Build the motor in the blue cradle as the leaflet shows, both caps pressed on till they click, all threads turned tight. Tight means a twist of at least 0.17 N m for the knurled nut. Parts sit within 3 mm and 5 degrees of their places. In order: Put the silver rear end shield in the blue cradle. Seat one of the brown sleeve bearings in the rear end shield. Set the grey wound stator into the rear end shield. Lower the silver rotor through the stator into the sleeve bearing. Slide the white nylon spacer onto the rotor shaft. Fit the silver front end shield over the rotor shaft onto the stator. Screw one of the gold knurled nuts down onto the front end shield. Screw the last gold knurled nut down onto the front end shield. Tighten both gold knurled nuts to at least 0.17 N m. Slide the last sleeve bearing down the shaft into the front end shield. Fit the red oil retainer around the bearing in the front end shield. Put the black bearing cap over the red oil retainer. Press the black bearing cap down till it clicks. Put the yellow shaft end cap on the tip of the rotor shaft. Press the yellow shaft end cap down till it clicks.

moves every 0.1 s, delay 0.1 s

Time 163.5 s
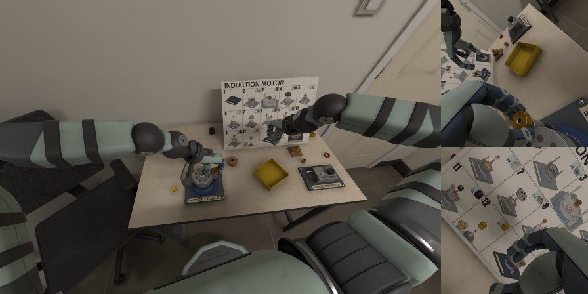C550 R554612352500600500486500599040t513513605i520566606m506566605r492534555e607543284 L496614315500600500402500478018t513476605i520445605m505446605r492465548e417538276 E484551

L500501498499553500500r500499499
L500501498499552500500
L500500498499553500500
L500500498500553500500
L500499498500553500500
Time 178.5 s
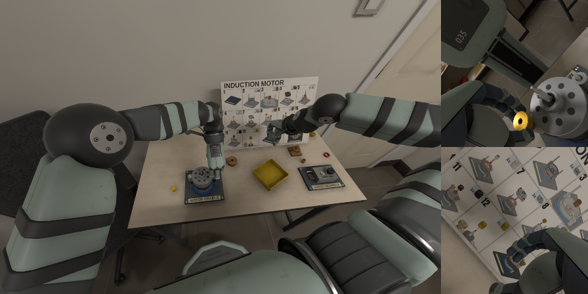C550 R554612352500600500486500599040t513513605i520566606m506566605r492534555e606543284 L496614314500600500482501598019t512478605i520445606m505446605r492464546e456537283 E484551

L499500498500472500500i500499500m500499500
L499501497500457500500t501501500m500499500e450505503
L498501497500450500500t501503500i500497500m500497500
L497500497500450501500t501503500i500497500m500497500e440513497
L499500498500448501500i500497500m500497500r500500501
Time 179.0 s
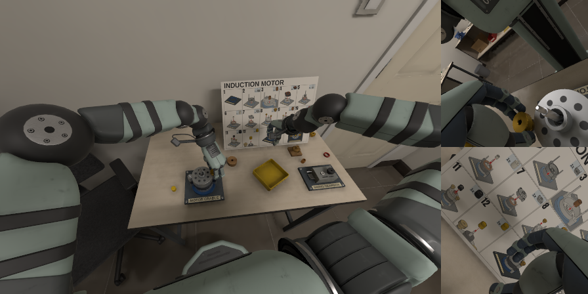C551 R554612352500600500486500599040t513513605i520566606m506566605r492534555e606543284 L496614313500600500426501567025t512481604i521443606m505443605r492465547e431540283 E484551

L500500499501449501500t501500500m500498500r500501504
L500500499501448500500t500499500r500501504
L500499499501448500500r500501505
L500500500500448500500i499500499r500501505
L500499500500448500500e498493495
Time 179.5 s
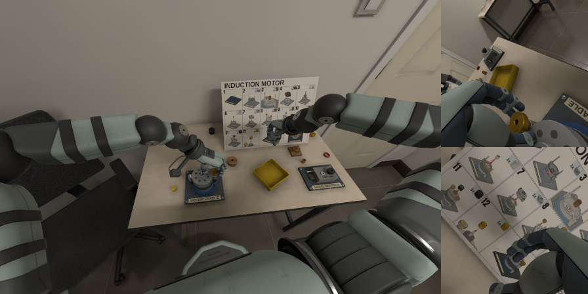C550 R554612352500600500486500599040t513513605i520566606m506566605r492534555e607543284 L496614314500600500402500480028t512481604i521440606m505441606r492466552e414542277 E484551

L500499500501448500500
L500499500501448501500r500500501
L499499500501448501500m501500500e545476504
L500498500501447500500
L500498501501448500500
